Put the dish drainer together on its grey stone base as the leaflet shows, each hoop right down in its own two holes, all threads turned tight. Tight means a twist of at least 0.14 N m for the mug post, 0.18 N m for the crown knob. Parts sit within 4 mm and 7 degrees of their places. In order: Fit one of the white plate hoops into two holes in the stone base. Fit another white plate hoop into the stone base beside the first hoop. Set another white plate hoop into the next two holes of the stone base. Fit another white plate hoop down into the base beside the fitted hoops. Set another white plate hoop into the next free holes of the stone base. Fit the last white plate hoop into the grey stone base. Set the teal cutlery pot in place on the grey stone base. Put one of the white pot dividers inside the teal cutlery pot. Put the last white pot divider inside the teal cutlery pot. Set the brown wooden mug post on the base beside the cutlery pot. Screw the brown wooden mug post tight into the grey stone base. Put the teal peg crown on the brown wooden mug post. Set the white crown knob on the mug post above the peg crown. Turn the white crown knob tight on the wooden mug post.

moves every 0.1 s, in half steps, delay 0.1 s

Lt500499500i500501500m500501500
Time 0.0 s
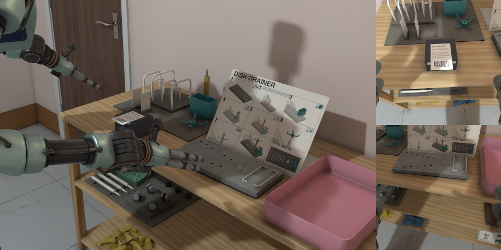C526 R490643498544549575587498450126t500425646i512574647m488574647e404586411 L409637625555563555567508426126t500575645i512426647m488426647e302582577

R507488505494502499500 L495504511500496504500t500491500i500509500m500509500
R519472512488502501500 L489512529497492510500t500488500i500512500m500512500
R528462517482504500500 L485518543496490514500t500489500i500511500m500511500
R538450520476508497500 L481524556496484518500t500492500i500511500m500511500
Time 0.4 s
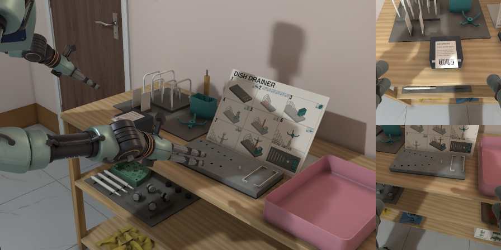C526 R492639499545553572586495450126t500425646i512574647m488574647e405586411 L407639628550566557569510428112t500565646i512436647m488436647e302582582

R544438519472510497500 L476526566494480519500t500493500i500511500m500511500
R547426515468512496500 L471526575494478521500t500494500i500511500m500511500
R547420511466514494500 L467526581493476523500t500494500i500511500m500511500
R543414507466516494500 L464524582493474525500t500493500i500511500m500511500
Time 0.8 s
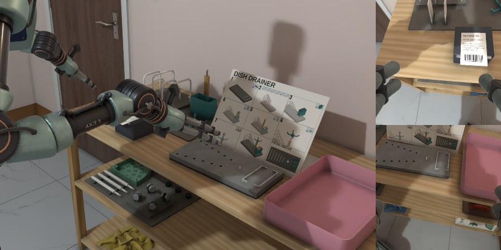C526 R502626503551565556582482446126t500425646i512574647m488574647e413589414 L401645643531574559576517438091t500557646i512448647m488448647e306581605

R540412503468518494500 L462520582493474525500t500493500i500511500m500511500
R538408498466518494500 L460516584493472525500t500492500i500511500m500511500
R537408496466516494500 L456514586493472523500t500492500i500512500m500512500
R531414495470514495500 L454512585491474523500t500491500i500512500m500512500
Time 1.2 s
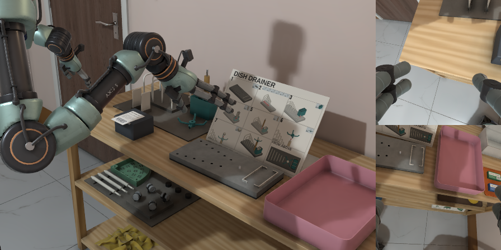C526 R511607502560573532574465442126t500425646i512574647m488574647e424602433 L393649661506581559583529453070t500549646i512461647m488461647e314575627

R523430495476512497500 L452510585491474523500t500491500i500512500m500512500
R513454493484508498500 L457506576492476519500t500491500i500513500m500513500
R505480494492504499500 L461504560492482515500t500489500i500506500m500506500
L474500533495488509500t500488500i500506500m500506500
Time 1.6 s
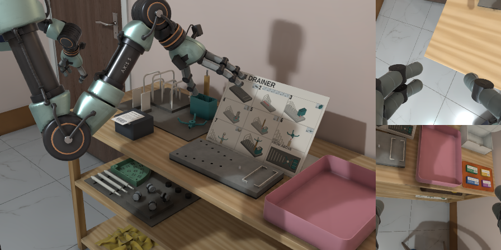C526 R516594502563576517569455443126t500425646i512574647m488574647e435608458 L383652678483584552585539465045t500538646i512476647m488476647e322567639

L486496513t500487500
Lt500498499i500503499m500503499
Lt500492498i500507498m500507498
Lt500495500i500501500m500501500
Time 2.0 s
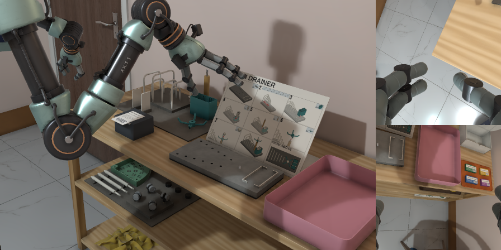C526 R516594501563576516568455443126t500425646i512574647m488574647e435608460 L381652681479584550585541468031t500527646i512480647m488480647e324566641

Lt500491498i500504499m500504499
Lt500486495i500508497m500508497
R496498496 L498496496t500500501i500498500m500498500
Lt500504502
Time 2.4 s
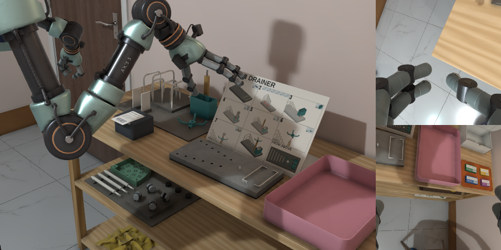C526 R516594502563576516568455443126t500425646i512574647m488574647e435608460 L381652682479584550585541468012t500515643i512486645m488486645e324566641

R498498496
hold
hold
B500500499
B501503493
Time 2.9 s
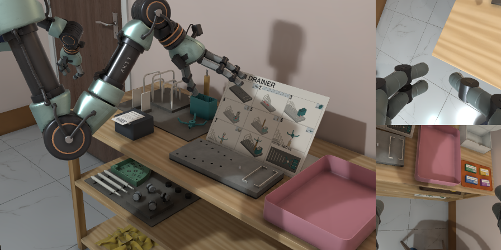C526 R516594501563576516568455443126t500425646i512574647m488574647e435608459 L381652681479584550585541468024t500521645i512480646m488480646e324566641

B502508482
B503514469
B505519457
B506524448
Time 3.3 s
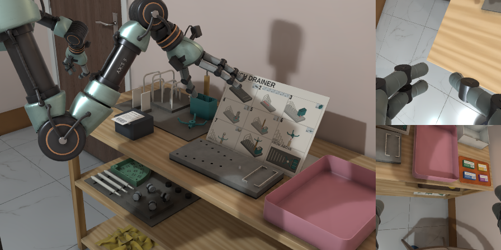C526 R514595496564576513566455439126t500425646i512574647m488574647e431608459 L389652683481584552584541464024t500521645i512480646m488480646e330566647

B507528439
B508530432
B510532427
B510534423
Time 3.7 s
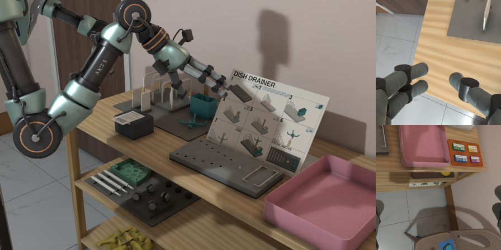C526 R507594484566576502554455429126t500425646i512574647m488574647e419608461 L416652690491584554576541449024t500521645i512480646m488480646e352566664

L500498496 B510535420
B510533423
B510532426
B508530432
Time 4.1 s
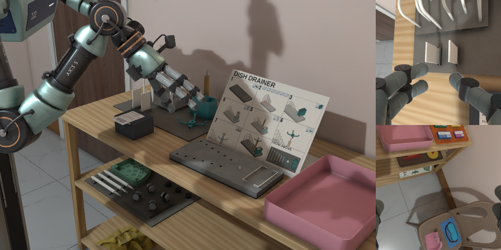C526 R494594469564576486536455418126t500425646i512574647m488574647e403608467 L453652690503584555562541433024t500521645i512480646m488480646e384566679

B507528437
B506523447
B505519457
B504514468
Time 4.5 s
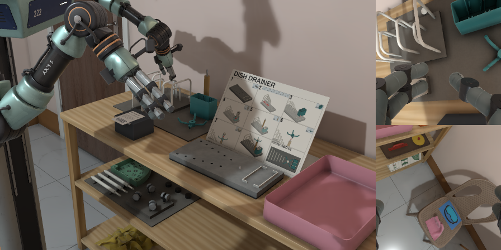C526 R482594459560576475520455413126t500425646i512574647m488574647e392608474 L483652684513584553549541423024t500521645i512480646m488480646e413566686

B502509480
B501503492
hold
hold
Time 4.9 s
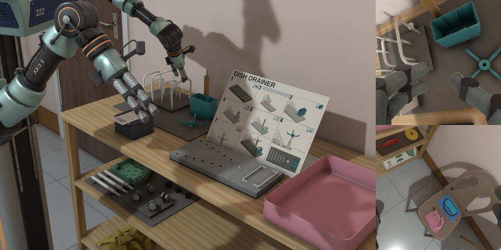C526 R477594457559576471515455412126t500425646i512574647m488574647e388608477 L493653681517584552544541420024t500521645i512480646m488480646e423566687

hold
hold
hold
hold
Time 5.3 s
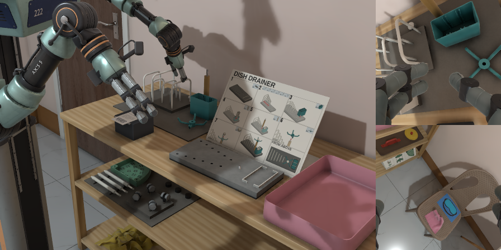C526 R477594456559576471515455412126t500425646i512574647m488574647e388608477 L492652680517584552544541420024t500521645i512480646m488480646e423566687

hold
hold
L498496504500498500500
L503498527499492506500
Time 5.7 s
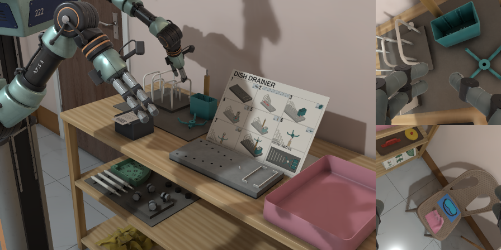C526 R477594456559576471515455412126t500425646i512574647m488574647e388608477 L493652681517584552544541420024t500521645i512480646m488480646e423566687

L510498555501484512500
L513496580500478518500
L507492595499476522500
L501486601498476522500
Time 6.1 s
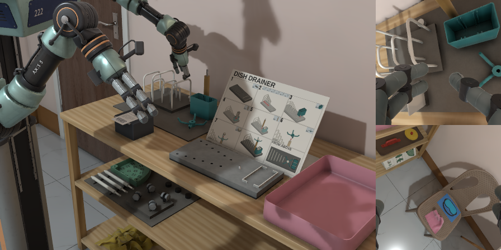C526 R477594456559576471515455412126t500425646i512574647m488574647e388608477 L494652691504585553548545425024t500521645i512480646m488480646e427565687

L494480602494476519500
L488472601492476517500
L485468599490476513500
L481466596487476509500
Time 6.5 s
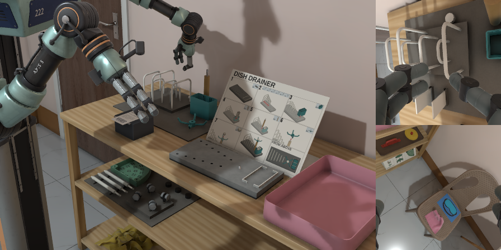C526 R477594456559576471515455412126t500425646i512574647m488574647e388608477 L494649713482586548554550432024t500521645i512480646m488480646e434561687

L477466594485478506500
L473476577485480504500
L473490559488484501500
L480496532492490499500
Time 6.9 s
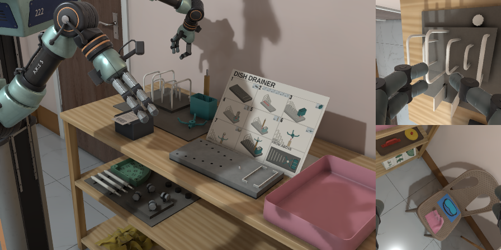C526 R477594456559576471515455412126t500425646i512574647m488574647e388608477 L489643732470589535562546436024t500521645i512480646m488480646e438559687

L491496509
hold
hold
hold
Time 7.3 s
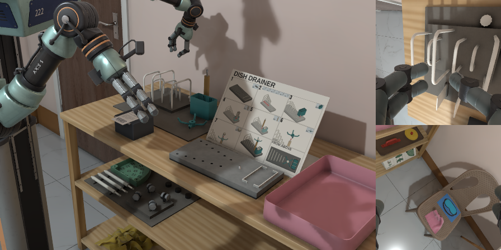C526 R477594456559576471515455412126t500425646i512574647m488574647e388608477 L487643737469590530565543437024t500521645i512480646m488480646e440560686

hold
L494496499
hold
L496496498
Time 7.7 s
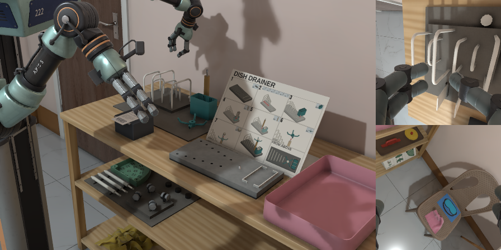C526 R477594456559576471515455412126t500425646i512574647m488574647e388608477 L487643737469590530565543437024t500521645i512480646m488480646e439559686

hold
hold
L487512505500502500500t500498499
L479530512t500491497i500505499m500505499
L470544517502502500500t500497499i500501500m500501500
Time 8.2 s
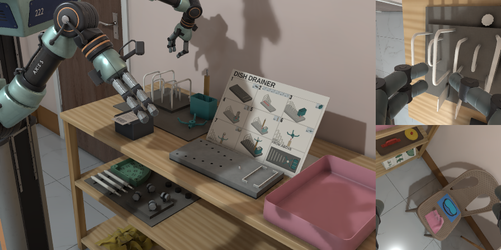C526 R477594456559576471515455412126t500425646i512574647m488574647e388608477 L486645737469590530564543437023t500521645i512480646m488480646e439560686

L466550516502502500500t500491497i500507498m500507498
L468546512t500501501i500501500m500501500
L477532507t500494499i500505499m500505499
L486516502502502500500t500505503i500497502m500497502
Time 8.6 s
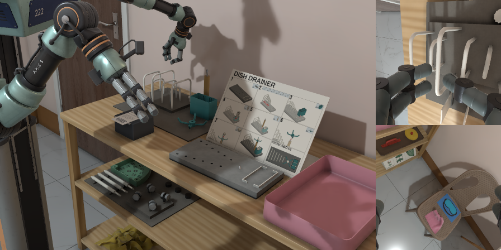C526 R477594456559576471515455412126t500425646i512574647m488574647e388608477 L480655741469590531564544437013t500514643i512485645m488485645e438567683

Lt500505502
hold
hold
hold
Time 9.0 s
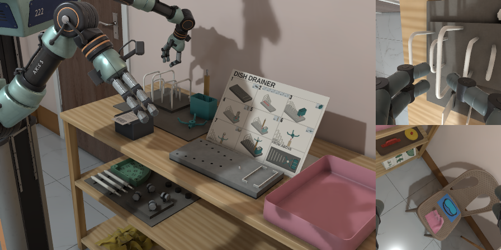C526 R477594456559576471515455412126t500425646i512574647m488574647e388608477 L479657741469590532563545436019t500519645i512482647m488482647e438568683

L482514496
L467532492498498498500
L465538492
L470536499
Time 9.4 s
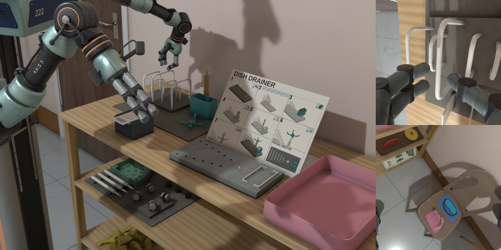C526 R477594456559576471515455412126t500425646i512574647m488574647e388608477 L475662740469590531564544437020t500519646i512482647m488482647e436569683

L475536505
L483532506
L492518503
L496506500
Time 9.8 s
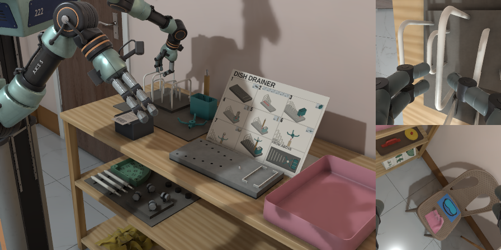C526 R477594456559576471515455412126t500425646i512574647m488574647e388608477 L471669741469590531564543437020t500519646i512482647m488482647e436574680

hold
Lt500496500i500505500m500505500
L496496500t500495500i500506500m500506500
Lt500495500
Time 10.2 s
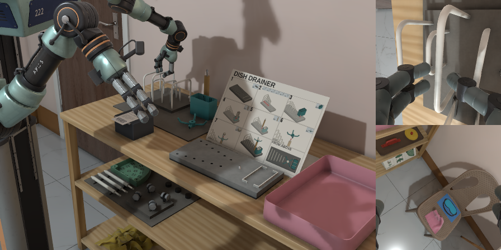C526 R477594456559576471515455412126t500425646i512574647m488574647e388608477 L471670741469590531564543437017t500517646i512484647m488484647e437575679

Lt500495500i500506500m500506500
Lt500495500i500506500m500506500
Lt500495500i500506500m500506500
Lt500499499i500502499m500502499
